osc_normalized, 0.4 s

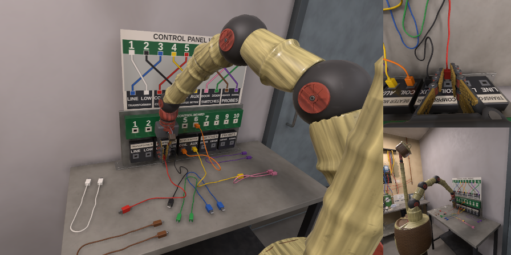R 741 215 84, 19 2 -98, -13 99 0, 18. Base. Camera -116 371 612, 87 -28 -40, -27 -96 8

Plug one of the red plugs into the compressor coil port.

[0.028, -0.004, -0.001, 0.004, -0.017, 0.000, 1.00, 0.000, 0.000, 0.000]
